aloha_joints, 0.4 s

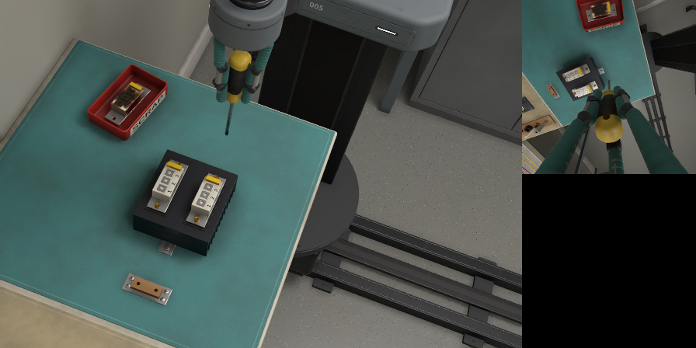R joints 67 -78 12 110 -19 69 -119, 423 -85 1075, -1 0 -100, -93 -36 1, 29. Torso joints 812. Base. Camera 1113 77 1915, -55 -7 -83, -33 93 14
[1.166, -1.361, 0.209, 1.915, -0.331, 1.211, -2.075, 0.22, 0.812, 0.000, 0.000, 0.000]

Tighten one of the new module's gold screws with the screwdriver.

[1.068, -1.247, 0.354, 1.756, -0.341, 1.220, -2.688, 0.16, 0.812, 0.000, 0.000, 0.000]
